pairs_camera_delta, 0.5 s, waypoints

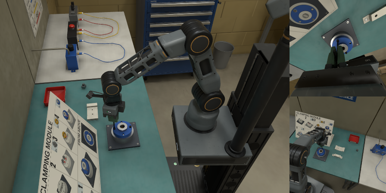R -131 89 1029, -4 73 68, 18 -67 72, 5. Base. Camera 903, 4 -73 -68

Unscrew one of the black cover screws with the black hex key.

position x=+0 y=-5 z=-5 rotation rx=-0.9 ry=+14.2 rz=+13.2 grip=-5 | base forward=+0 left=+0 turn_left=+0.0
